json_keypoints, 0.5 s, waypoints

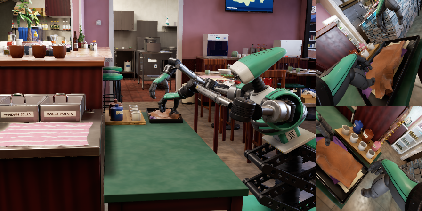R 664 -275 95, -5 7 -100, 97 24 -3, 62, tips 15 8 125, 21 85 125, 4 85 125, -12 86 121, -28 87 109. L 657 -49 52, 23 -24 -94, -76 56 -33, 26, tips 15 -26 124, 21 -67 125, 4 -67 125, -12 -68 122, -27 -69 109. Base. Camera 963 1824 432, -13 -97 -18, -99 13 2
{"right": {"points": [669.5, -283.1, 214.7, 623.9, -285.2, 96.4, 703.3, -265.3, 93.8], "thumb": [14.9, 8.4, 124.6], "index": [20.9, 85.2, 125.4], "middle": [4.0, 85.3, 125.0], "ring": [-12.4, 85.7, 121.5], "little": [-27.5, 87.4, 109.1]}, "left": {"points": [629.2, -20.0, 164.8, 639.6, -35.5, 44.0, 674.7, -61.6, 59.2], "thumb": [15.0, -25.6, 124.4], "index": [20.9, -66.9, 125.4], "middle": [4.0, -67.0, 125.2], "ring": [-12.1, -67.5, 121.8], "little": [-27.3, -69.3, 108.9]}, "base": [0.0, 0.0, 0.000]}

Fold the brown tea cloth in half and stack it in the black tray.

{"right": {"points": [669.6, -283.1, 214.4, 623.9, -285.2, 96.1, 703.4, -265.3, 93.4], "thumb": [15.0, 8.0, 124.4], "index": [20.9, 84.6, 125.4], "middle": [4.1, 85.5, 125.0], "ring": [-12.4, 85.9, 121.5], "little": [-27.5, 87.0, 109.1]}, "left": {"points": [612.2, -16.8, 173.9, 598.6, -22.6, 52.8, 641.3, -31.3, 56.3], "thumb": [15.1, -27.7, 124.2], "index": [20.9, -66.1, 125.2], "middle": [3.9, -66.4, 125.0], "ring": [-12.6, -65.8, 121.8], "little": [-27.6, -69.1, 109.0]}, "base": [0.1, 0.0, 0.000]}
